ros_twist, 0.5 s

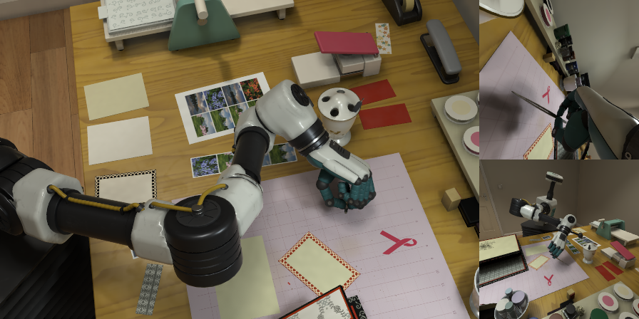R 416 -602 66, -49 -33 -81, 39 -91 13, 0, tips 18 37 106, 19 53 107, 6 44 67, -10 42 59, -22 40 54. Camera -113 -788 1055, 44 34 -83, 55 -84 -6

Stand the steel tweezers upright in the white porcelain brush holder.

twist: {linear: {x: 0.026, y: 0.018, z: 0.037}, angular: {x: -0.26, y: 0.36, z: 0.55}}
gripper: {position: 0.000}
thumb: {thumb_x: 0.000, thumb_y: 0.000, thumb_z: 0.000}
index: {index_x: 0.000, index_y: 0.000, index_z: 0.000}
middle: {middle_x: 0.000, middle_y: 0.000, middle_z: 0.000}
ring: {ring_x: 0.000, ring_y: 0.000, ring_z: 0.000}
little: {little_x: 0.000, little_y: 0.000, little_z: 0.000}
